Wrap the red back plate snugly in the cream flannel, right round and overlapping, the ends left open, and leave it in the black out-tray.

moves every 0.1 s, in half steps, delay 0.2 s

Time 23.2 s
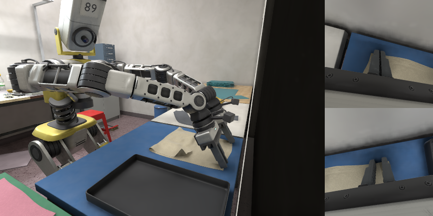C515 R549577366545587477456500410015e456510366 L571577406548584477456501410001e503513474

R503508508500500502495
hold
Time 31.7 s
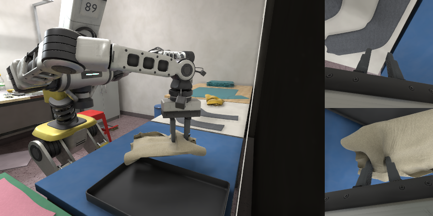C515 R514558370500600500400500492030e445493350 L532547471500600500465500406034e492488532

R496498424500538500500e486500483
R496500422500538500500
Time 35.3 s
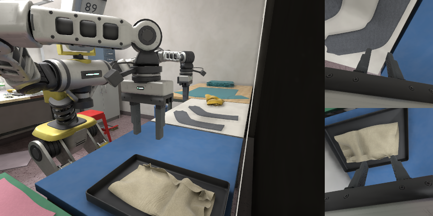C515 R491541343500600500412500548052e420482333 L531547471500600500465500406034e492488532

hold
hold
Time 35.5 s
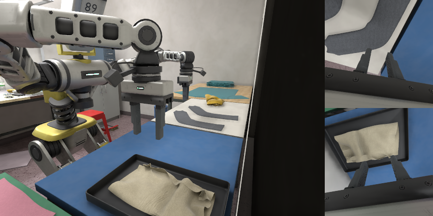C515 R491541343500600500412500548052e420482333 L531547471500600500465500406034e492488532

done
